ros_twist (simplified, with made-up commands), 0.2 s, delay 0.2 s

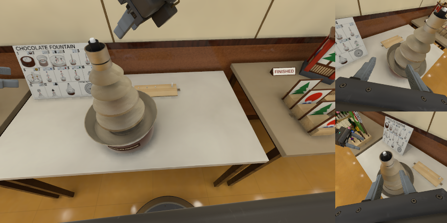R 473 49 511, 41 63 -67, 84 -54 0, 40. L 489 409 390, 55 -62 -57, -75 -67 0, 73. Base. Camera 125 -7 640, 62 -6 -78, -9 -100 0

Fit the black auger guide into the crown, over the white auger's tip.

right_twist: {linear: {x: -0.012, y: -0.077, z: -0.005}, angular: {x: 0.09, y: -0.04, z: -0.02}}
right_gripper: {position: 0.041}
left_twist: {linear: {x: 0.000, y: 0.000, z: 0.000}, angular: {x: 0.00, y: 0.00, z: 0.00}}
left_gripper: {position: 0.073}
cmd_vel: {linear: {x: 0.000, y: 0.000}, angular: {z: 0.00}}
